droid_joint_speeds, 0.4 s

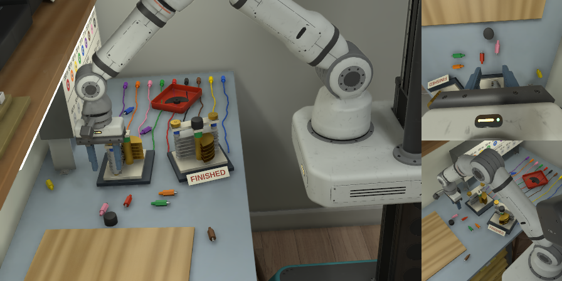R joints -7 42 91 0 47 100, 647 73 122, -1 0 -100, 100 -4 0, 48. Torso joints 490. Base. Camera 374 1312 924, 1 -85 -52, -100 3 -6

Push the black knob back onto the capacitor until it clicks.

[-0.24, 0.28, -0.10, 0.00, -0.17, -0.68, 0.57, 0.000, 0.000, 0.000, 0.000]
